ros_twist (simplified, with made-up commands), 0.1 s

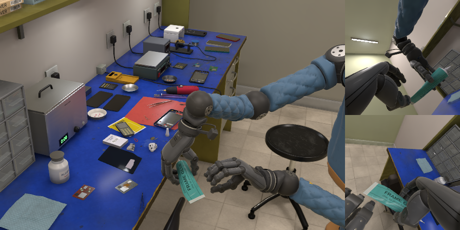R 675 -180 909, -32 4 -95, 93 -16 -32, 36, tips 17 17 123, 26 71 125, 6 68 125, -14 66 121. L 628 -96 932, 93 -14 -35, -35 5 -94, 34, tips 17 -22 124, 26 -72 125, 6 -72 124, -15 -73 121. Camera 1112 643 1616, -38 -79 -48, -91 41 3

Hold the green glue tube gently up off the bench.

right_twist: {linear: {x: 0.001, y: 0.073, z: 0.010}, angular: {x: 0.00, y: 0.00, z: 0.00}}
right_gripper: {position: 0.022}
right_thumb: {thumb_x: 0.000, thumb_y: 0.000, thumb_z: 0.000}
right_index: {index_x: 0.000, index_y: 0.000, index_z: 0.000}
right_middle: {middle_x: 0.000, middle_y: 0.000, middle_z: 0.000}
right_ring: {ring_x: 0.000, ring_y: 0.000, ring_z: 0.000}
left_twist: {linear: {x: 0.000, y: 0.000, z: 0.000}, angular: {x: 0.00, y: 0.00, z: 0.00}}
left_gripper: {position: 0.034}
left_thumb: {thumb_x: 0.000, thumb_y: 0.000, thumb_z: 0.000}
left_index: {index_x: 0.000, index_y: 0.000, index_z: 0.000}
left_middle: {middle_x: 0.000, middle_y: 0.000, middle_z: 0.000}
left_ring: {ring_x: 0.000, ring_y: 0.000, ring_z: 0.000}
